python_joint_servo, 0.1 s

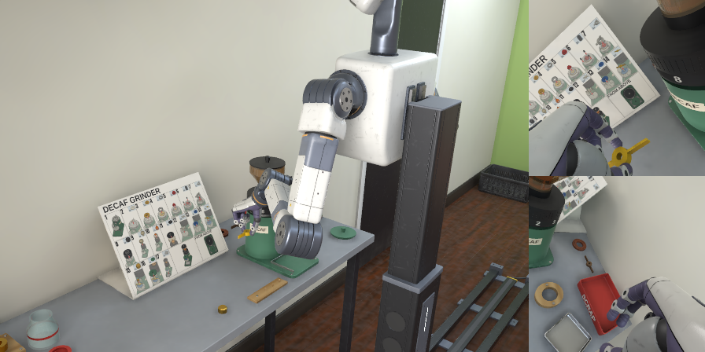R joints -11 48 10 112 66 -67 -27, 437 -371 291, 0 0 -100, 82 57 0, 26, tips 15 26 124, 24 67 125, 7 67 125, -10 40 66, -21 39 60. L joints -9 27 -35 120 -11 -69 47, 383 146 175, 1 1 -100, -100 -2 -1, 9, tips 15 -31 124, 15 -65 125, 7 -45 65, -10 -42 58, -22 -41 53. Torso joints 922. Base. Camera -642 1353 961, 58 -73 -36, -77 -63 3
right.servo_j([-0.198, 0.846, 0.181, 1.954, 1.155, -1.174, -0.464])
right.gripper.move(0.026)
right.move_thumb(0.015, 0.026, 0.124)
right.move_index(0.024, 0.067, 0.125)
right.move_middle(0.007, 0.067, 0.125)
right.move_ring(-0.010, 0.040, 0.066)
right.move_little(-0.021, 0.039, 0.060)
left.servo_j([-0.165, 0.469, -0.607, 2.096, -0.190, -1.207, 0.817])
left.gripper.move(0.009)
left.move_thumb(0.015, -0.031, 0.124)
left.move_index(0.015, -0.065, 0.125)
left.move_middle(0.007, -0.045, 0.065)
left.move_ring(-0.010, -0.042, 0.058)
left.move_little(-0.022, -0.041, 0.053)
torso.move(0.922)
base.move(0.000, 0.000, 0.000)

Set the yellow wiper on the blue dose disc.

right.gripper.move(0.027)
right.move_little(-0.022, 0.039, 0.059)
left.servo_j([-0.167, 0.330, -0.721, 2.149, -0.332, -1.349, 0.805])
left.gripper.move(0.000)
left.move_thumb(0.016, -0.037, 0.123)
left.move_index(0.016, -0.059, 0.124)
left.move_little(-0.021, -0.041, 0.052)
